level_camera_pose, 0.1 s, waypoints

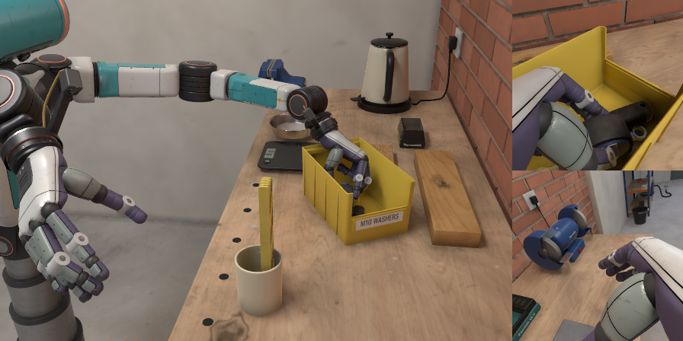R -160 317 456, 76 64 -10, -14 0 -99, 93, tips 15 -10 122, 21 103 119, 4 105 123, -13 105 119, -28 102 98. L 178 552 962, -13 84 -53, -99 -6 15, 30, tips 14 -21 122, 24 -66 123, 7 -66 123, -8 -29 65, -18 -31 57. Camera 616, -2 46 89, 100 3 0
R460579364576564490486500401093t500500500i500500500m500500500r500500500l500500500 L544638491487584447401494515030t500500500i500500500m500500500r500500500l500500500

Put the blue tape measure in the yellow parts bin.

R460579364576564490487500401093 L544634491486584447401494516040t501505500i500491500m500492500r500501502l501500501
